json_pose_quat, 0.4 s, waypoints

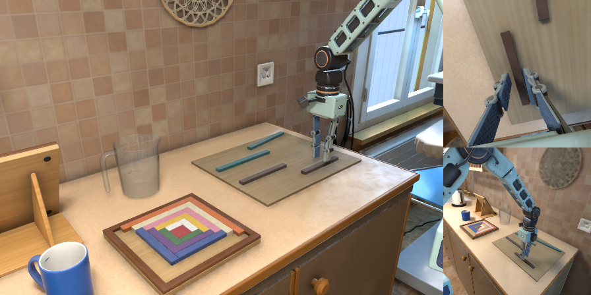R 473 -206 54, 0 1 -100, 98 -20 0, 26. Base. Camera 38 783 513, 59 -71 -39, -77 -64 -1
{"arm": {"position": [0.473, -0.206, 0.054], "rotation": [0.003, -0.775, -0.632, -0.001], "gripper": 0.026}, "base": [0.000, 0.000, 0.000]}

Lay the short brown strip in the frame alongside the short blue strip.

{"arm": {"position": [0.473, -0.205, 0.034], "rotation": [-0.001, -0.775, -0.632, -0.003]}}
